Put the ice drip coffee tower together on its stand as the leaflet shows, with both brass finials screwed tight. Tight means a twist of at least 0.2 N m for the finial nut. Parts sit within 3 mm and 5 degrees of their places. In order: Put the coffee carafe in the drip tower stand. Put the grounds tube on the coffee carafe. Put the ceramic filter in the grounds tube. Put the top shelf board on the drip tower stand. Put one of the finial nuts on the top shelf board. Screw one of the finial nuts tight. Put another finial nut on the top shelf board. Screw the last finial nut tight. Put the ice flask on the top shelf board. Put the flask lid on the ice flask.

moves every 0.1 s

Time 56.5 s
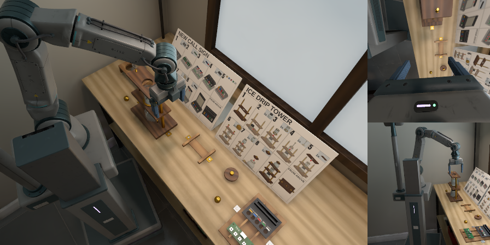C558 R488689385500600500578500563100e405598382

B485500500
hold
hold
hold
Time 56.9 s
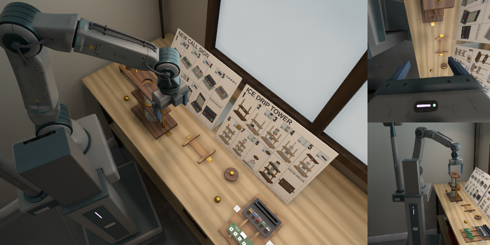C558 R489689383500600500578500563100e407598379

hold
hold
hold
R504508494
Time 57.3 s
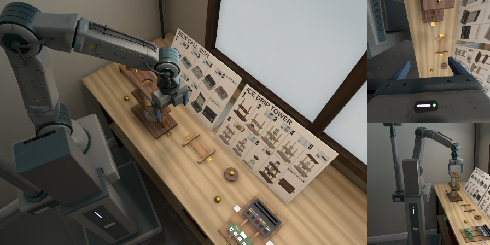C558 R489689382500600500578500563100e407598379

R510517487500501500460
R517527480500504500460
R522535475500506500460
R524540470500507500486
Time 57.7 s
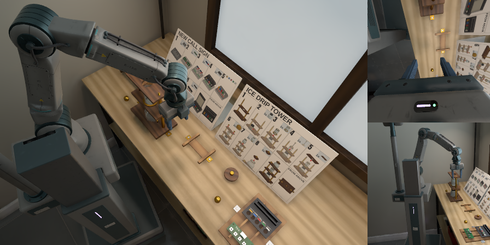C558 R495699375500600500581500559055e417601381

R524541469500508500500
R524541469500509500500
R525541469500509500500
R525542469500509499500
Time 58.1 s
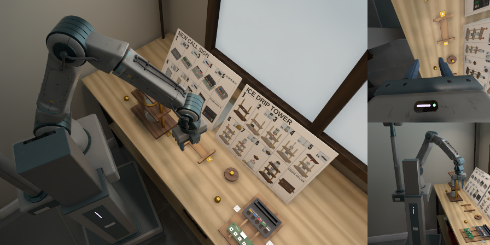C558 R506717362499600500587500549050e435609380

R525542469500510499500
R525541469500510499500
R525541469500510500500
R525541469500510500500
